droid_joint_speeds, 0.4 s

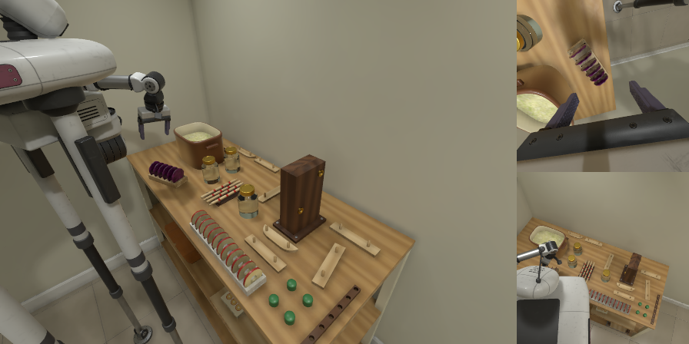R joints -81 111 65 144 66 104 47, 498 76 1077, 1 33 -94, -92 37 12, 92. Torso joints 666. Base. Camera -151 -748 1456, 75 40 -53, 44 -90 -4

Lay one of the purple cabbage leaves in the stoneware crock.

[-0.24, -0.14, 0.77, -0.08, 0.92, -0.22, -0.20, 0.17, 0.000, 0.000, 0.000, 0.000]
